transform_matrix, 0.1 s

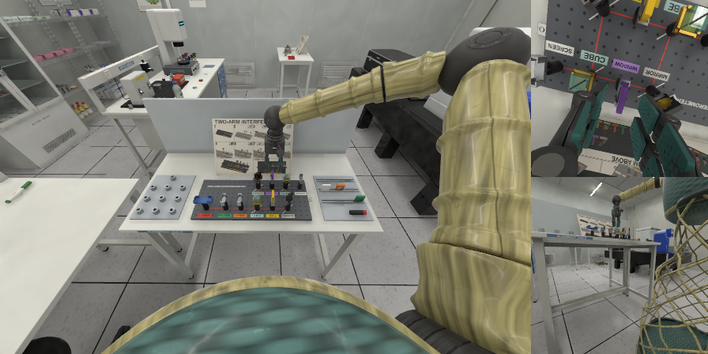R 726 -116 1023, 0 0 -100, 16 99 0, 40. Base. Camera 131 -9 1558, 70 -8 -71, -12 -99 0
matrix: -0.988 0.156 0.003 0.726 0.156 0.988 -0.002 -0.116 -0.003 -0.001 -1.000 1.023; gripper: 0.040
base: 0.000 0.000 0.000

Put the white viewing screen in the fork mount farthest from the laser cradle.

matrix: -0.960 0.281 -0.002 0.723 0.281 0.960 -0.001 -0.137 0.001 -0.001 -1.000 1.035
